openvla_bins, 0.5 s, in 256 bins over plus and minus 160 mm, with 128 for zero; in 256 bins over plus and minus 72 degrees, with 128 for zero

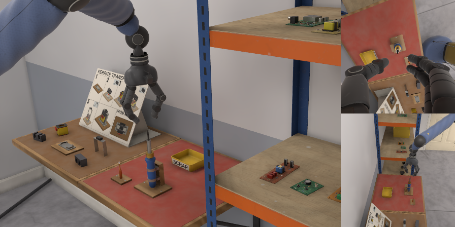R -88 3 1520, 7 93 35, -93 19 -32, 46, tips 0 -35 177, 15 34 178, -15 34 178. Base. Camera 800, -7 -94 -34

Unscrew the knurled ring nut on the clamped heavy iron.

130 143 130 130 161 140 78 128 128 128 128 128 128 128 128 128 128 128 128
